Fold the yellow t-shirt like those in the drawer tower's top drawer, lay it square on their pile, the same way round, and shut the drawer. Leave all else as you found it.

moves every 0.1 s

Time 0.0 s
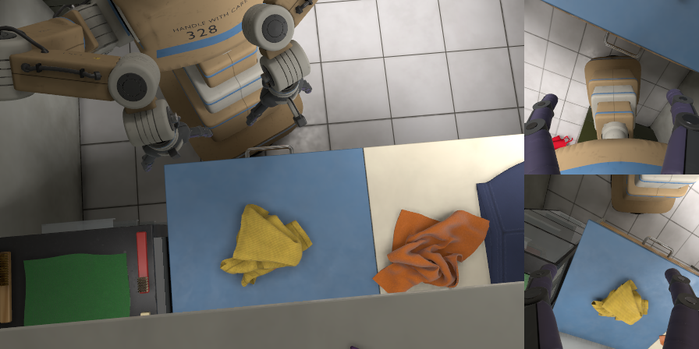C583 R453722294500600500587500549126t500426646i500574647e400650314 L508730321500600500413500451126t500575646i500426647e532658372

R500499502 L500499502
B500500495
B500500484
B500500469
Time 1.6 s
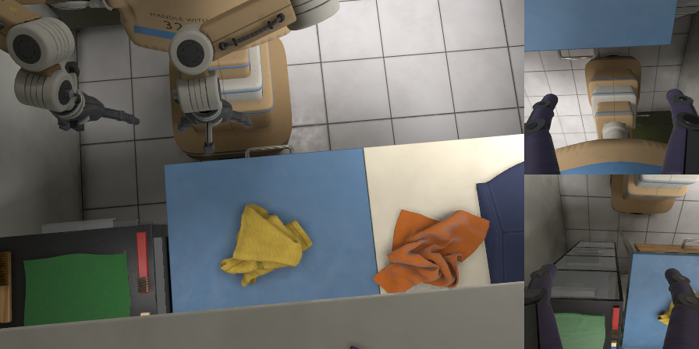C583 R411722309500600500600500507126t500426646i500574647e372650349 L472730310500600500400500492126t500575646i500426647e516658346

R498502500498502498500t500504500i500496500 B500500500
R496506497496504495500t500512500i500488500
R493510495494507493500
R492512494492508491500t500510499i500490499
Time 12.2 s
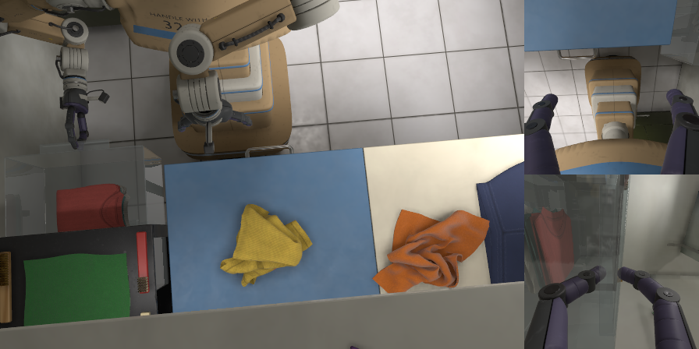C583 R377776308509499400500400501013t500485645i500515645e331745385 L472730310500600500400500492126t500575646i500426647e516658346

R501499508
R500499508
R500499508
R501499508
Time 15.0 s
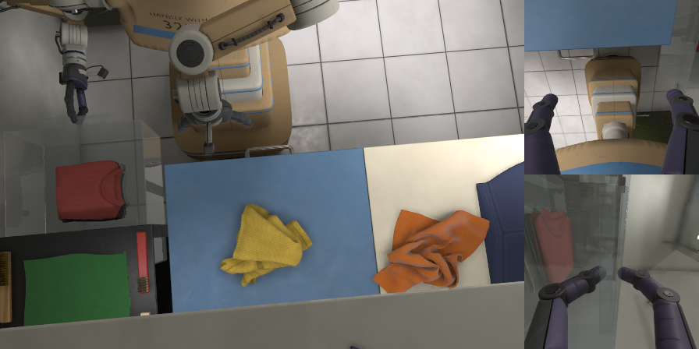C583 R375776325509499400500400501013t500486645i500515645e332742400 L472730310500600500400500492126t500575646i500426647e516658346

hold
R501498501500500500500
hold
hold
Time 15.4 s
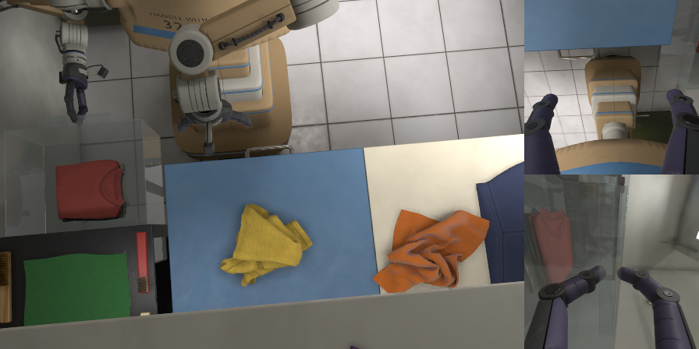C583 R375776325509498400500400502012t500485645i500514645e332742400 L472730310500600500400500492126t500575646i500426647e516658346

hold
hold
R501498501500500500500
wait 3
Rt500516493i500477489
Rt500504498i500494498
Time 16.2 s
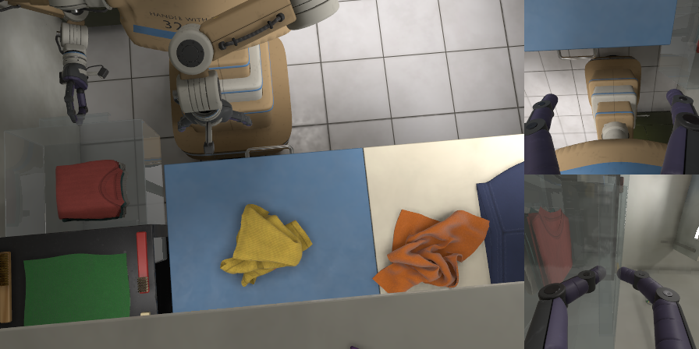C583 R375776325509497400500400503012t500485645i500514645e332742401 L472730310500600500400500492126t500575646i500426647e516658346

Rt500498500i500501500
Rt500497500i500503500
Rt500494500i500507500
Rt500487501i500515501
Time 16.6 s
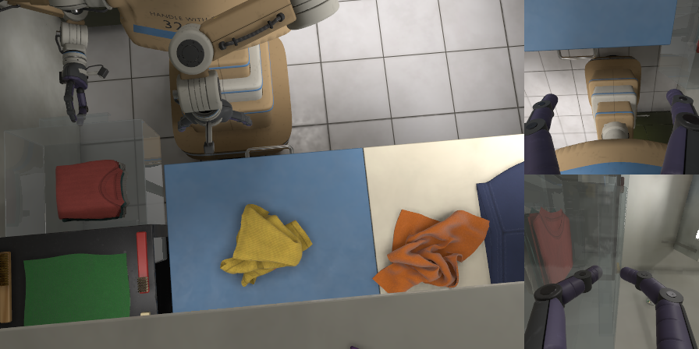C583 R375776325509498400500400502023t500479645i500519645e332742400 L472730310500600500400500492126t500575646i500426647e516658346

Rt500488501i500513501
Ri500508501
Rt500498500
hold
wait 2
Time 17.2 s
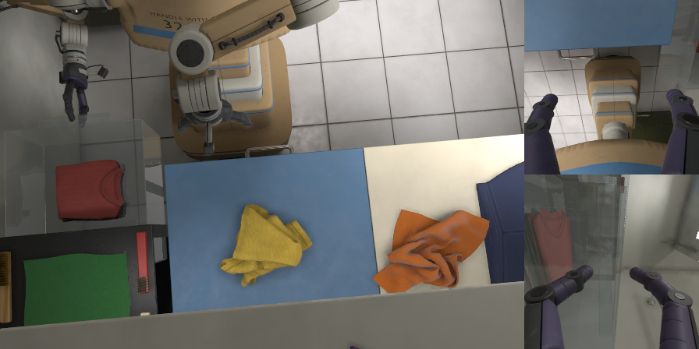C583 R375776325509498400500400502043t500470646i500530646e332742400 L472730310500600500400500492126t500575646i500426647e516658346

B499502500
B496512500
B492526500
B489538500
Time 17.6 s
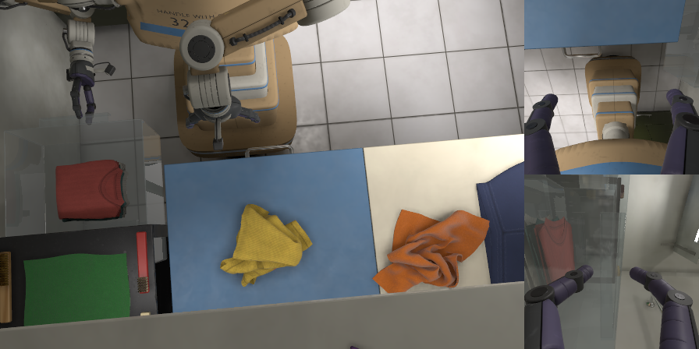C583 R382776328509498400500400502043t500470646i500530646e337742403 L479730312501600500400501492126t500575646i500426647e522658348

B487543500
B488539500
B491530500
B495515500
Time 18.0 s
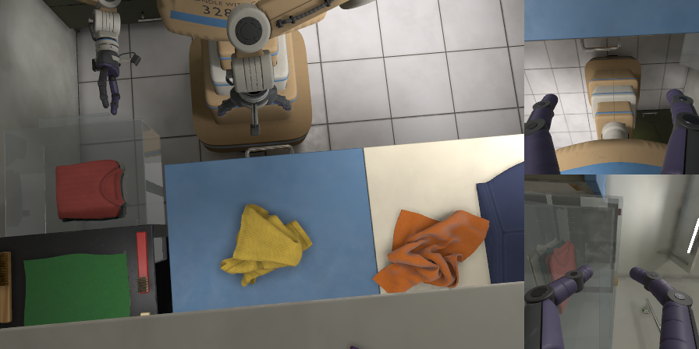C583 R398776334509498400500400502043t500470646i500530646e353742409 L494730318500600500400500492126t500575646i500426647e536658354

hold
hold
hold
hold
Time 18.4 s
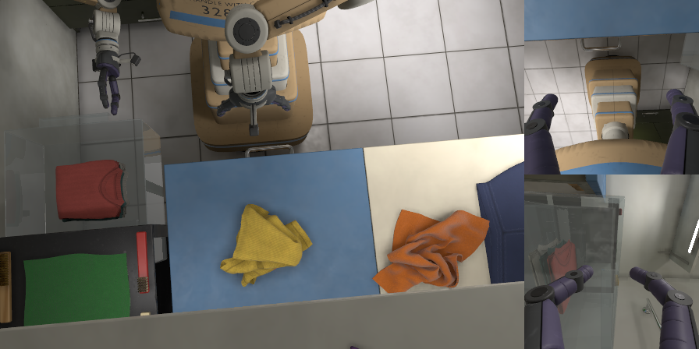C583 R397776334509498400500400502043t500470646i500530646e354742409 L494730318500600500400500492126t500575646i500426647e537658355

hold
hold
hold
hold
